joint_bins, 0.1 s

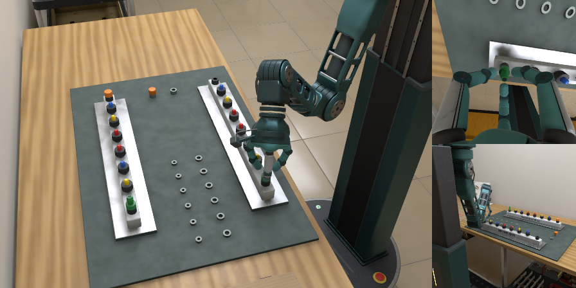R joints -13 13 125 28 -105 150, 423 127 967, 0 0 -100, -54 -84 0, 31, tips 0 -24 152, 21 12 152, -20 12 152. Torso joints 720. Base. Camera 922 845 1804, -34 -67 -66, -90 44 0

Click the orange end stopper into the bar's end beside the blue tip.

133 130 133 126 123 135 64 128 128 128 128 128 128 128 128 128 128 128 128 128
